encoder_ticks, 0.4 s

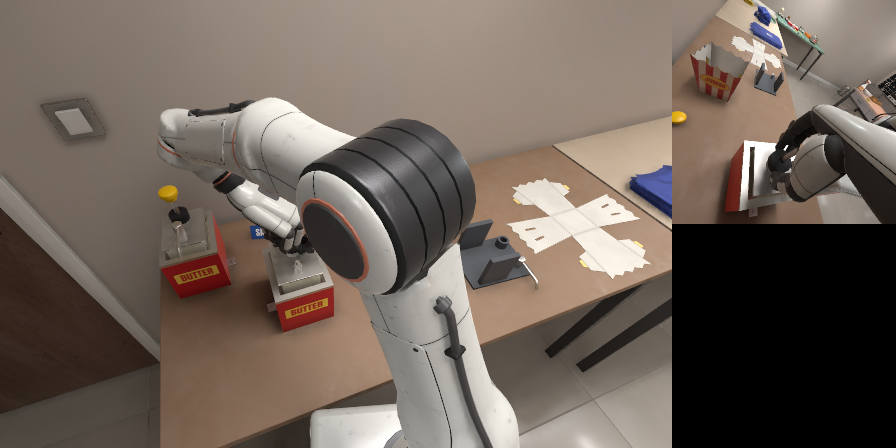R joints -39 21 92 -62 118 106, 488 218 1013, 2 0 -100, -23 -97 0, 36, tips 21 38 176, 34 95 178, 9 95 178, -14 59 80, -31 59 72. Torso joints 498. Base. Head -4 47. Camera 21 153 1564, 68 -5 -73, -7 -100 0
1603,2292,3097,1339,3395,3256,36,21,38,176,34,95,178,9,95,178,-14,59,80,-31,59,72,498,0,0,2048,2002,2583

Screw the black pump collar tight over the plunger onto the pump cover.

1646,2351,3011,1360,3525,3326,34,21,38,176,34,95,178,9,95,178,-14,59,79,-30,59,72,499,0,0,2048,2002,2583
